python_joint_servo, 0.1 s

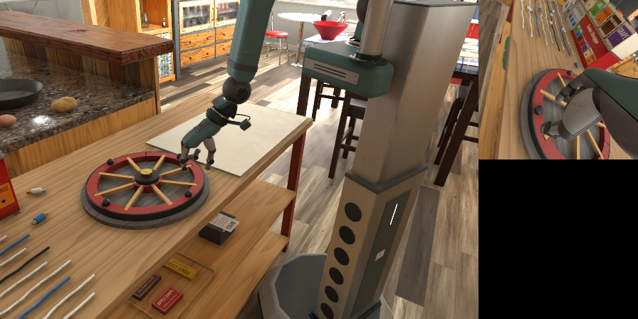R joints -77 60 109 -27 0, 161 521 123, 0 1 -100, 22 98 1, 29, tips 15 17 124, 15 77 125, 6 43 73. Torso joints 870. Base. Camera -560 927 617, 69 -53 -49, -58 -81 5
arm.servo_j([-1.351, 1.044, 1.911, -0.465, 0.001])
arm.gripper.move(0.029)
arm.move_thumb(0.015, 0.017, 0.124)
arm.move_index(0.015, 0.077, 0.125)
arm.move_middle(0.006, 0.043, 0.073)
torso.move(0.870)
base.move(0.000, 0.000, 0.000)

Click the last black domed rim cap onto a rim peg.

arm.servo_j([-1.348, 0.932, 2.127, -0.565, -0.002])
arm.gripper.move(0.032)
arm.move_thumb(0.015, 0.014, 0.124)
arm.move_index(0.015, 0.079, 0.125)
